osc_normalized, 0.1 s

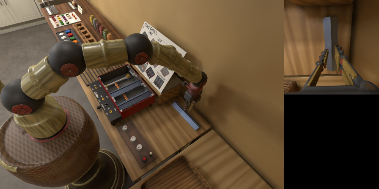R 700 -353 75, 0 -1 -100, 97 -23 1, 22. Base. Camera 79 -542 946, 45 43 -78, 69 -72 0

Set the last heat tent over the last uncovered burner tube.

[0.002, 0.003, 0.001, 0.000, 0.000, 0.000, 0.67, 0.000, 0.000, 0.000]
